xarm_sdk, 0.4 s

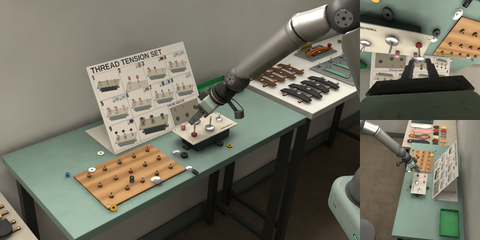R 503 -353 971, 46 -36 -81, 61 79 0, 33. Base. Camera 745 866 1685, -13 -85 -50, -99 13 4
arm.set_servo_cartesian([503.4, -353.5, 971.4, -179.9, 35.8, 142.6])
arm.set_gripper_position(254)
base.move(0.0, 0.0, 0.0)

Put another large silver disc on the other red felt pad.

arm.set_servo_cartesian([503.6, -353.8, 966.9, -179.9, 35.8, 142.5])
arm.set_gripper_position(219)
